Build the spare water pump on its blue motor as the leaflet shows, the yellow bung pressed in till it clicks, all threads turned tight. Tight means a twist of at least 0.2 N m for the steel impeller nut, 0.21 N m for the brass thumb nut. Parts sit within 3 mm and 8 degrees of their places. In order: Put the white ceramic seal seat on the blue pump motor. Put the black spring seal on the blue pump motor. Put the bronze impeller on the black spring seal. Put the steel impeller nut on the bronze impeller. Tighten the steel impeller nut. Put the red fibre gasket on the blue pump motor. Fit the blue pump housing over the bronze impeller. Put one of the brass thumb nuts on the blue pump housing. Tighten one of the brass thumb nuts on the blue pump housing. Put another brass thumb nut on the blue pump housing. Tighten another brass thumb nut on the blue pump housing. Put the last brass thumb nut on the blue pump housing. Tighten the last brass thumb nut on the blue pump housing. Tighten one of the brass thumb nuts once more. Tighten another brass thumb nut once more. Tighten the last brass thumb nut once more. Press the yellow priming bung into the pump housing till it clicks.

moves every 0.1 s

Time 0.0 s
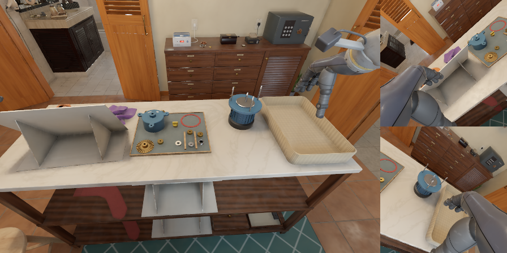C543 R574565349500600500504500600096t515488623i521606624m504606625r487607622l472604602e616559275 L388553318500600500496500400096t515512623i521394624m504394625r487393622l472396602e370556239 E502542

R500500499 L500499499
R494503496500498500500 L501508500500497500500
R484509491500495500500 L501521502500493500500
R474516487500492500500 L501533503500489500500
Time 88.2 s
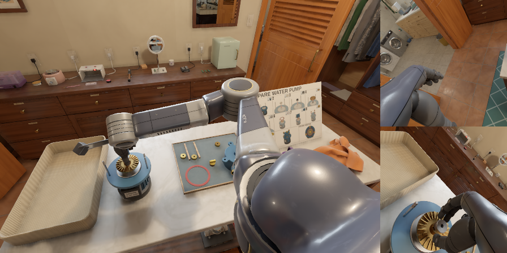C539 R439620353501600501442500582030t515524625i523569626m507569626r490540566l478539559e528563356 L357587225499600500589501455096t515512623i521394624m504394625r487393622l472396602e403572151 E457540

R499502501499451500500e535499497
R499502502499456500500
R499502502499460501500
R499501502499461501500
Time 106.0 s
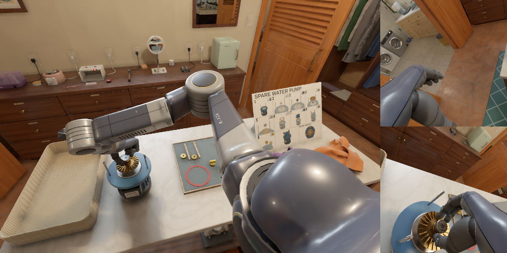C539 R439620353500600501525499597029t514525624i524569625m506569625r490540563l479539557e506557353 L357587225499600500589501455096t515512623i521394624m504394625r487393622l472396602e403573151 E457540

Rr500499505l500500504
R500502502499494500500
R499502502499474500500
R499501502500456500500e532486505
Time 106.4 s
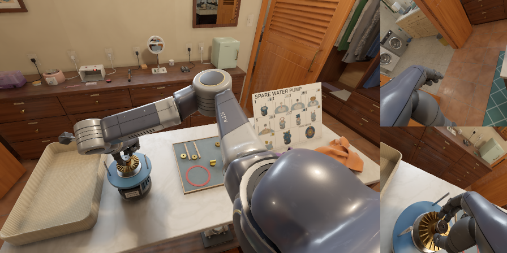C539 R439620353500600500499500600029t514525624i524569625m506569625r490540566l478539560e511556354 L357587225500600500589500455096t515512623i521394624m504394625r487393622l472396602e403573151 E457540

R501501502500449500500
R501502502499448500500e545491502
R500502501499449500500
R499502501500451500500e536492497
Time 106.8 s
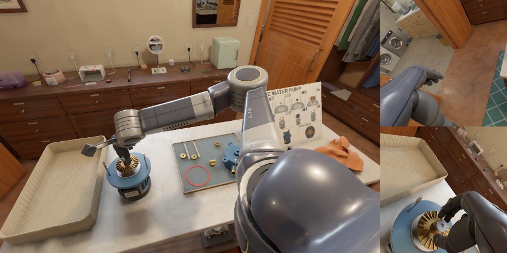C539 R439620353501600500429500571029t514525624i524569625m506569625r490540566l478539560e531555355 L357587225499600500589501455096t515512623i521394624m504394625r487393622l472396602e403572151 E457540

R499502501499457500500m501500500e525489496
R499502502499463500500
R499501503499465501500
R499501503499466501500
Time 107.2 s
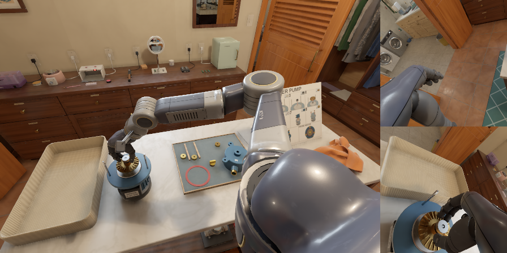C539 R439620353501600500402501522029t514525624i524569625m507569625r490540566l478539560e541557354 L357587225500600500589501455096t515512623i521394624m504394625r487393622l472396602e403573152 E457540

R500501504500466501500
R500501503500465500500e496527502
R500501503500462500500
R499501503500457500500
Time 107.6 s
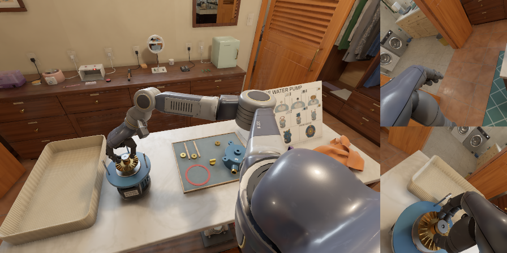C539 R439619353500600500406500467029t514525624i524569625m507569625r490540566l478539560e540570355 L356585225499600500589501455096t515512623i521394624m504394625r487393622l472396602e402572151 E457540

R499501503500453500500
R499502503500450499500e457498502
R499502503501448499500
R499502503501448500500e447486497
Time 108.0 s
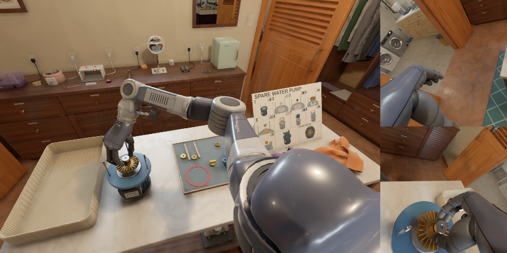C539 R439620353500600500455500411029t514525624i524569625m507569625r490540566l478539560e522575355 L357587225499600500589501455096t515512623i521394624m504394625r487393622l472396602e403573151 E457540

R499502503500464500500
R499501503500485499500
hold
Rt501502500i500499500m500498500
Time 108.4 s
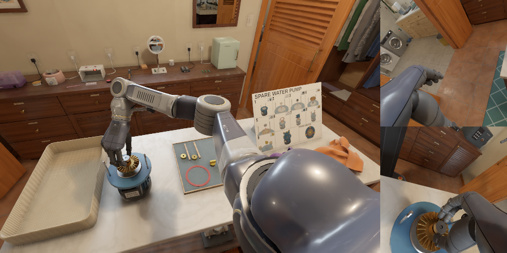C539 R439620353500600500476500403029t514525624i524569625m507568625r490540566l478539560e511573354 L357587225499600500589501455096t515512623i521394624m504394625r487393622l472396602e403573151 E457540

Rt501505500i500496500m500495500
R499503503m500495500
Rt500499500i500496500m500495500
Ri500496500m500495500
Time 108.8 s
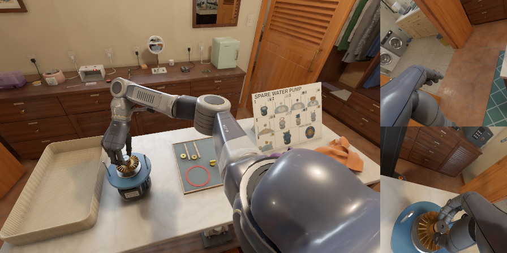C539 R439620353500600500476500403023t515526625i524564625m507563626r490540566l478539560e511573354 L357587225499600500589501455096t515512623i521394624m504394625r487393622l472396602e403573151 E457540

Rt500499500i500496500m500497500
Ri500496500m500500499
Ri500495500
R499502504t500504499i500499499m500497499
Rt501509498i499498499m499494499r500501498l501500498
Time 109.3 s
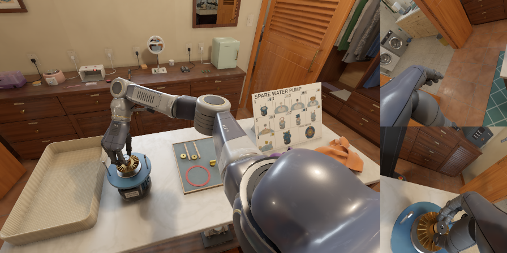C539 R439620353500600500476500403021t515526624i524561625m507562625r490540566l478539560e511573354 L357587225499600500589501455096t515512623i521394624m504394625r487393622l472396602e403573151 E457540

Rt501511497i499496498m499494498r500500497
R499502503500515500500t501509498l501500497
R499502503500537500500i499495498r500500497e542501506
R500501503500549501500t501509498m500495498r500500497l501500498
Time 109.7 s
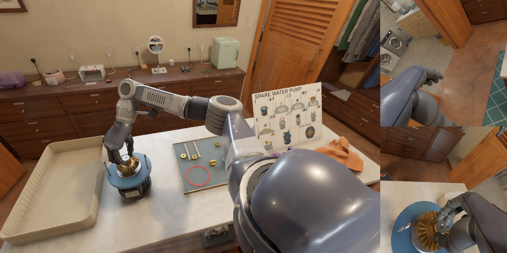C539 R439620353501600501443501418019t515528624i524561625m506561625r490540562l479540556e520574355 L357587225500600500589500455096t515512623i521394624m504394625r487393622l472396602e403573151 E457540

R501501503500552501500t501510498i499494498m500494498r500500497l500500498e554495501
R500502503500550501500t501511498m500493498r500500497l500500498
R500502503500547501500t502511497i499493498m500492497l500500498e536474498
R500501502500544501500r500501497l500501498e525459498
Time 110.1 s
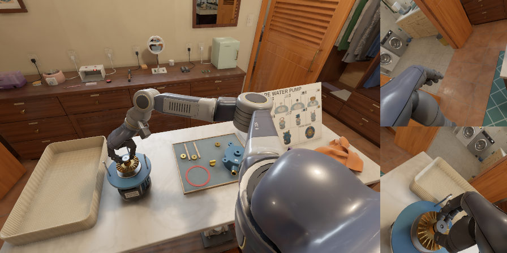C539 R439621353501600501403501477018t514529624i524562625m506561625r490540559l479540554e539572355 L357587225499600500589501455096t515512623i521394624m504394625r487393622l472396602e403573151 E457540

R500502502499539501500l500501498
R500502502499535501500l500501498e502456498
R501502502500534500500e493460498
R501502501500534500500r500501499l500501499e489478500
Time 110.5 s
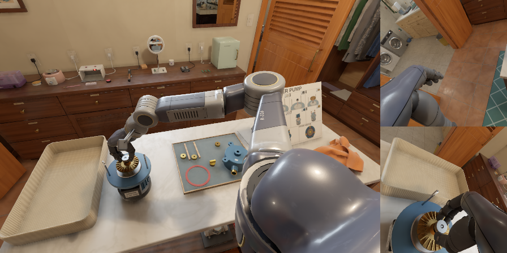C539 R439620353500600501405500530018t514528624i524561625m506561625r490541557l478541551e542557354 L357587225500600500589500455096t515512623i521394624m504394625r487393622l472396602e403572151 E457540

R501502501500535500500
R500502502500538500500
R500502501500543500500r500502499e461486502
R500502501500547500500
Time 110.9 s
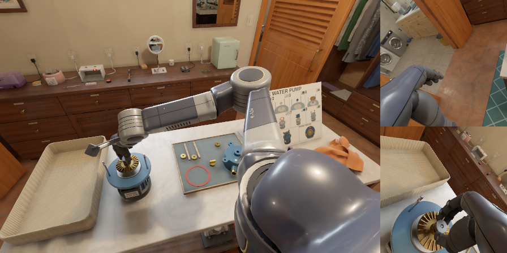C539 R439620353500600500439500579018t514529624i524561625m506561625r490543556l478542551e533555355 L357587225499600500589501455096t515512623i521394624m504394625r487393622l472396602e403572151 E457540

R500502501500550500500e445492499
R500502501500552499500
R499502501500552499500e438500491
R499502501500546499500t501507499i499495499m500495498
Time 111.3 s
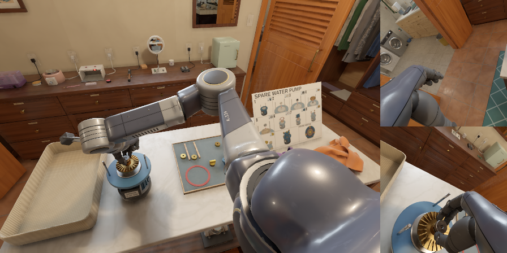C539 R439620354499600500510500599018t514528624i524561625m506561625r490543556l478542551e513556354 L357587225499600500589501455096t515512623i521394624m504394625r487393622l472396602e403572151 E457540

R500501500500526499500t500502500i500499500m500499500
R499502500500508499500t500499500i500501500m500501500
R499502501t501498500i500503500m500502500
Rt501497500i500504500m500503500
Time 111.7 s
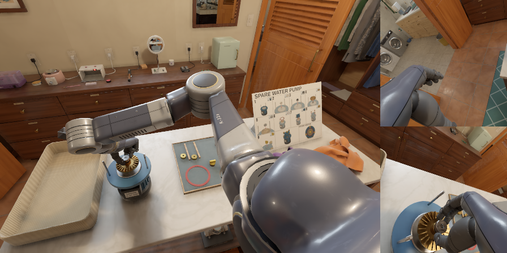C539 R439620353500600500525500597023t514526624i524564625m507563626r490543556l478542551e507557353 L357587225499600500589501455096t515512623i521394624m504394625r487393622l472396602e403572151 E457540

Rt501496500i500504500m500503500
Rt500499500m500503500
hold
Ri500502500m500503500r500499502l500500502
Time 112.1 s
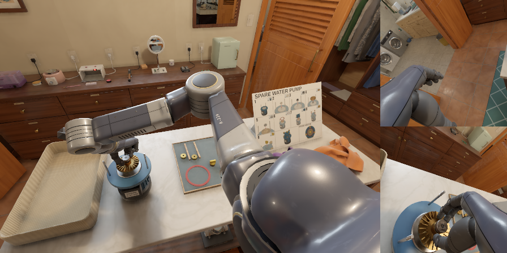C539 R439620353500600500525500597028t514524624i524567625m507567626r490543556l478542551e507557353 L357587225499600500589501455096t515512623i521394624m504394625r487393622l472396602e403572151 E457540

Rr500498506l500499504
R500502502500494500500r500499504l501497504
R500502502500474500500r500497504l501498505e514488502
R500502502500456500500t501500500r500498504l500500503
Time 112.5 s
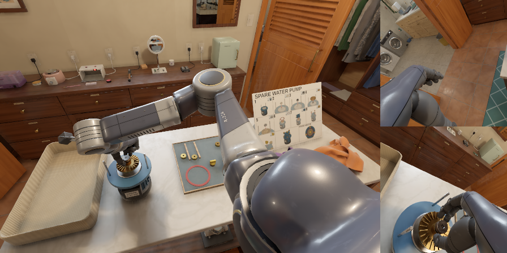C539 R439620353500600501498499600029t514525624i524569625m507569626r490540562l479539557e511556354 L357587225500600500589500455096t515512623i521394624m504394625r487393622l472396602e403572151 E457540

R501502502499449500500l500501503e541487504
R501502502499448500500l500500502
R500502502500449500500r500500502e541494499
R499502501500452500500r500501501e535492497
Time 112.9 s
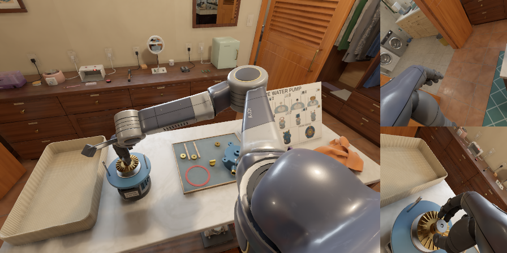C539 R439620353501600501429500571030t515525624i524569625m507569626r490539565l478539559e531555355 L357587225499600500589501455096t515512623i521394624m504394625r487393622l472396602e403572151 E457540

R499502501499457500500r500501501e525490496
R499502502499462500500
R499501503499465501500
R500501503499466501500
